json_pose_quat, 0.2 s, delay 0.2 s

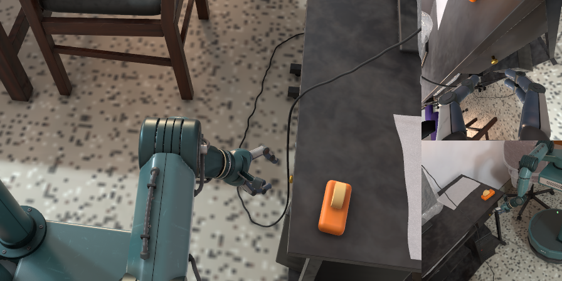R 329 442 92, 70 31 -64, -24 -74 -62, 41, tips 0 -28 122, 10 28 123, -10 28 123. Camera 314 -127 1138, -10 51 -85, 99 14 -3
{"arm": {"position": [0.329, 0.442, 0.092], "rotation": [0.267, -0.875, 0.238, -0.326], "gripper": 0.041, "thumb": [0.000, -0.028, 0.122], "index": [0.010, 0.028, 0.123], "middle": [-0.010, 0.028, 0.123]}}

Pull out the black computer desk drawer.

{"arm": {"position": [0.354, 0.449, 0.068], "gripper": 0.031, "thumb": [0.000, -0.023, 0.122], "index": [0.010, 0.023, 0.123], "middle": [-0.010, 0.023, 0.123]}}
